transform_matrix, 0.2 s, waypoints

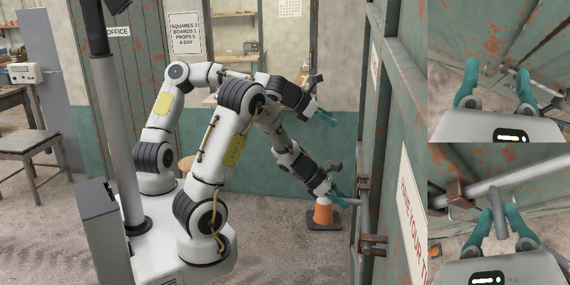R 490 -192 1256, 55 -54 -63, -72 -69 -4, 17. L 560 -48 1449, 73 -41 -54, -49 -87 -1, 60. Camera -197 -864 1848, 38 84 -39, 89 -44 -9
right matrix: 0.414 -0.724 0.553 0.490 -0.479 -0.689 -0.544 -0.192 0.774 -0.039 -0.631 1.256; gripper: 0.017
left matrix: 0.472 -0.488 0.734 0.560 -0.269 -0.873 -0.407 -0.048 0.839 -0.006 -0.544 1.449; gripper: 0.060

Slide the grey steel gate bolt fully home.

right matrix: 0.418 -0.706 0.571 0.500 -0.471 -0.706 -0.528 -0.186 0.777 -0.049 -0.628 1.257; gripper: 0.000
left matrix: 0.473 -0.487 0.734 0.563 -0.269 -0.873 -0.407 -0.047 0.839 -0.005 -0.544 1.448
